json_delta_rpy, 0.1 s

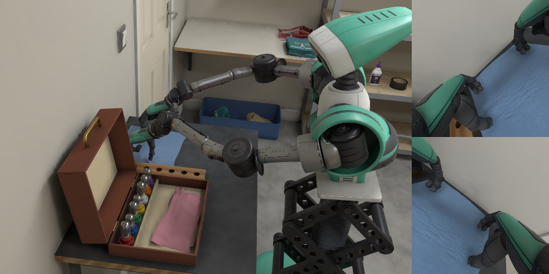R 705 -212 17, 8 0 -100, 99 7 8, 66, tips 15 1 124, 24 82 125, 6 83 126, -10 40 66, -22 39 60. L 701 -29 18, 9 -2 -100, -99 12 -9, 64, tips 15 -4 124, 23 -82 125, 6 -83 125, -10 -40 66, -22 -40 59. Base. Camera 273 1226 931, 12 -84 -53, -98 -19 6

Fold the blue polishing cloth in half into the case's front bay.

{"right": {"position": {"x": 1.4, "y": 0.5, "z": -0.1}, "grip": 0.54, "thumb": {"thumb_x": -0.8, "thumb_y": 1.9, "thumb_z": 0.0}}, "left": {"position": {"x": 1.3, "y": 0.7, "z": -0.1}, "grip": 0.49, "thumb": {"thumb_x": 0.1, "thumb_y": -2.1, "thumb_z": 0.0}}}
